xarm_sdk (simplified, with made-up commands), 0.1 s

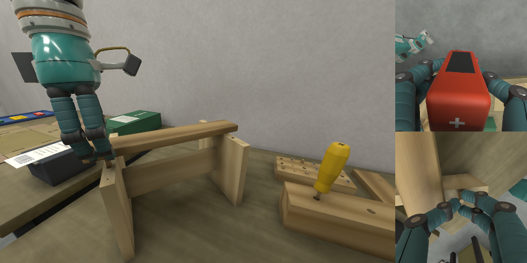R 389 149 961, -5 -8 -100, -90 -42 8, 0, tips 0 -9 145, 12 8 147, -12 3 144. L 167 527 1134, -2 1 -100, 54 84 -1, 35, tips 0 25 144, 12 -27 146, -12 -27 146. Base. Head 0 22. Camera 201 0 1068, 93 0 -38, 0 -100 0
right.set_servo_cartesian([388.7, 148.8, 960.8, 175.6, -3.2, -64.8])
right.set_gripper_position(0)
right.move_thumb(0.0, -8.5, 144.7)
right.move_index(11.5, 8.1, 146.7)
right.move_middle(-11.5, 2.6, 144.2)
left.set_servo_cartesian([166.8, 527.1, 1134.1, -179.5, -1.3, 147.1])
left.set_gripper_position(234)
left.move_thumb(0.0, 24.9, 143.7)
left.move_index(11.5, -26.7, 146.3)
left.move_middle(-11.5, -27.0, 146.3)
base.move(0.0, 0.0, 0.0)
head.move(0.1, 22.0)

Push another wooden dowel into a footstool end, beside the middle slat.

right.set_servo_cartesian([388.7, 148.7, 959.7, 175.4, -3.7, -64.8])
right.move_thumb(0.0, -4.3, 142.8)
right.move_index(11.5, -0.6, 142.9)
right.move_middle(-11.5, 2.4, 144.0)
left.set_servo_cartesian([166.8, 526.8, 1134.9, -179.5, -1.3, 147.1])
left.set_gripper_position(134)
left.move_thumb(0.0, -19.1, 117.7)
left.move_index(11.5, 13.2, 126.3)
left.move_middle(-11.5, 12.0, 129.3)
